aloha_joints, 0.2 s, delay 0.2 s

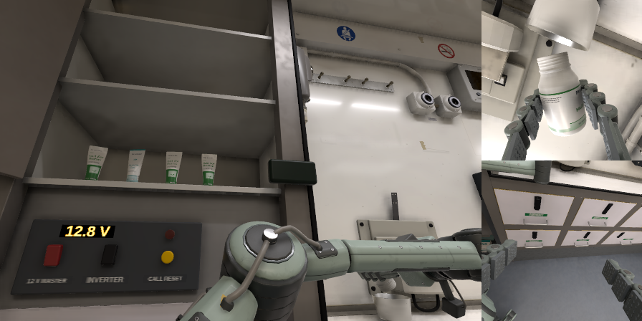R joints 122 60 -49 109 -77 102 29, 438 -228 169, 73 33 -60, 46 -88 8, 116. L joints 124 -2 -122 51 -128 87 -57, 808 134 111, 72 69 -10, -62 57 -54, 49. Torso joints 126. Camera 130 43 140, 76 53 36, 57 -82 0
[2.165, -0.033, -2.126, 0.889, -2.236, 1.512, -1.002, 0.43, 2.123, 1.048, -0.847, 1.902, -1.351, 1.787, 0.510, 1.00, 0.126]

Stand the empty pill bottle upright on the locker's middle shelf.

[2.207, 0.060, -1.999, 0.932, -2.197, 1.514, -0.698, 0.35, 2.123, 1.048, -0.847, 1.903, -1.351, 1.787, 0.511, 1.00, 0.126]
